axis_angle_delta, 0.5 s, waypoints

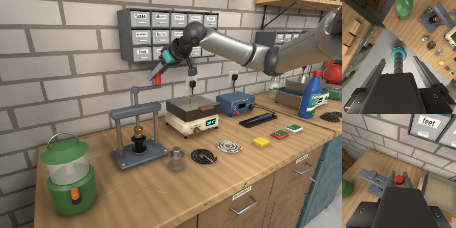R 506 -439 306, 69 -32 -65, -42 -91 0, 22. L 399 -43 524, 0 0 -100, 0 -100 0, 80. Camera 265 253 461, 23 -89 -39, -97 -24 0

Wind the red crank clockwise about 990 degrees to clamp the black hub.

right position: -3.1 7.1 0.1; rotation: -0.82 0.07 0.56 0.2; gripper: 1.0
left position: -0.1 0.0 0.0
